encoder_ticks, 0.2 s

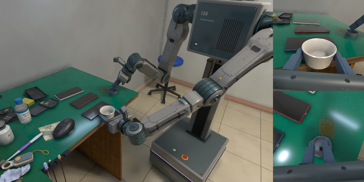R joints 4 8 121 -20 -100 -138, 506 -367 43, 39 -45 -81, -76 -65 0, 16. L joints 45 -20 27 69 -76 76, 660 -218 17, -10 -98 -17, -99 10 0, 67. Torso joints 677. Camera 1037 292 533, -64 -57 -52, -69 72 5
2092,2138,3428,1825,909,483,16,2560,1820,2360,2834,1189,2917,67,677

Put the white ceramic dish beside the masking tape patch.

2146,2078,3417,1804,924,370,16,2561,1820,2357,2834,1189,2916,63,677
